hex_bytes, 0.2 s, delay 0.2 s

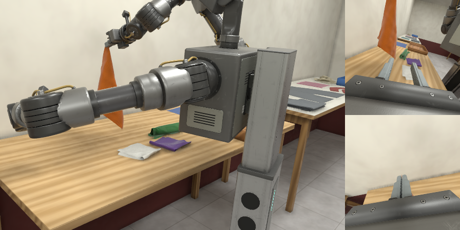R -266 110 1381, -66 40 63, 69 1 72, 2. L -331 340 1132, 56 7 82, 83 0 -56, 46. Base. Camera 1346, 2 28 96, 100 -7 0

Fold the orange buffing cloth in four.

7F87F47E893486F7A5F48800800800800800800944800800800
